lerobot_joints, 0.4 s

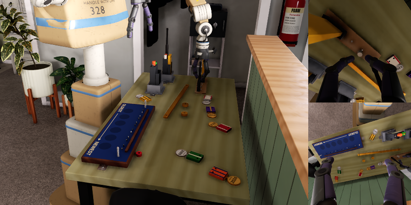R joints 131 10 -105 104 -73 37 94, 341 -108 333, 0 0 -100, 0 100 0, 126, tips 0 -74 146, 0 74 147. L joints 93 18 -126 72 -57 13 -63, 455 249 63, -1 0 -100, 87 -49 -1, 26, tips 0 22 146, 0 -21 146. Torso joints 618. Base. Camera 920 -1023 533, -45 79 -42, 87 50 1
{"right_j1.pos": 130.6, "right_j2.pos": 10.1, "right_j3.pos": -104.8, "right_j4.pos": 103.5, "right_j5.pos": -73.3, "right_j6.pos": 36.7, "right_j7.pos": 93.6, "right_grip.pos": 100, "right_thumb_x.pos": 0.0, "right_thumb_y.pos": -74.4, "right_thumb_z.pos": 146.1, "right_index_x.pos": 0.0, "right_index_y.pos": 73.6, "right_index_z.pos": 146.7, "left_j1.pos": 93.0, "left_j2.pos": 18.4, "left_j3.pos": -126.2, "left_j4.pos": 72.2, "left_j5.pos": -56.8, "left_j6.pos": 12.9, "left_j7.pos": -62.9, "left_grip.pos": 20, "left_thumb_x.pos": 0.0, "left_thumb_y.pos": 21.5, "left_thumb_z.pos": 145.9, "left_index_x.pos": 0.0, "left_index_y.pos": -20.7, "left_index_z.pos": 146.4, "t1.pos": 618.3, "forward.pos": 0.0, "left.pos": 0.0, "turn_left.pos": 0.0}

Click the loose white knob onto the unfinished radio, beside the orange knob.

{"right_j1.pos": 130.5, "right_j2.pos": 10.0, "right_j3.pos": -104.9, "right_j4.pos": 103.5, "right_j5.pos": -73.2, "right_j6.pos": 36.6, "right_j7.pos": 93.6, "right_grip.pos": 100, "right_thumb_x.pos": 0.0, "right_thumb_y.pos": -74.4, "right_thumb_z.pos": 146.1, "right_index_x.pos": 0.0, "right_index_y.pos": 73.6, "right_index_z.pos": 146.8, "left_j1.pos": 92.4, "left_j2.pos": 18.5, "left_j3.pos": -125.2, "left_j4.pos": 72.3, "left_j5.pos": -57.2, "left_j6.pos": 11.7, "left_j7.pos": -63.1, "left_grip.pos": 21, "left_thumb_x.pos": 0.0, "left_thumb_y.pos": 21.2, "left_thumb_z.pos": 145.1, "left_index_x.pos": 0.0, "left_index_y.pos": -20.6, "left_index_z.pos": 146.1, "t1.pos": 619.0, "forward.pos": -0.1, "left.pos": 0.1, "turn_left.pos": 0.0}
